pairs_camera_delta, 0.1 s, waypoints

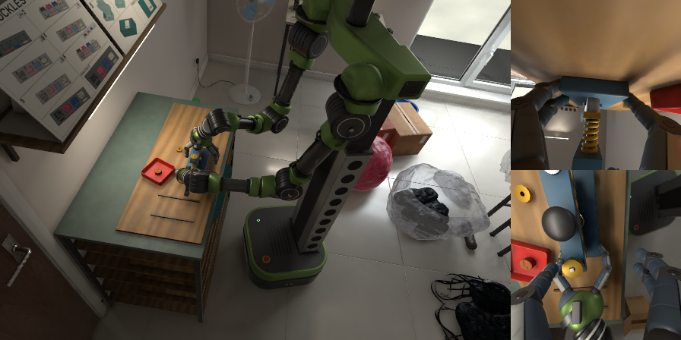R -230 -55 1413, -11 63 77, 99 16 0, 111, tips 0 -65 146, 12 64 147, -12 63 147. L -279 13 1477, 3 -10 99, -99 -16 1, 80, tips 0 47 145, 12 -53 146, -12 -46 146. Base. Camera 2082, 11 -64 -76

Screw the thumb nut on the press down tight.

R: position x=-8 y=+0 z=+0 rotation rx=+0.0 ry=-0.1 rz=-0.2 grip=-5 thumb thumb_x=+0 thumb_y=+4 thumb_z=+0 index index_x=+0 index_y=-3 index_z=+0 middle middle_x=+0 middle_y=-3 middle_z=+0 | L: position x=+1 y=+2 z=+3 rotation rx=-0.2 ry=-0.4 rz=+0.9 grip=-15 thumb thumb_x=+0 thumb_y=-43 thumb_z=-11 index index_x=+0 index_y=+40 index_z=-6 middle middle_x=+0 middle_y=+30 middle_z=-4 | base forward=+0 left=+1 turn_left=+0.0
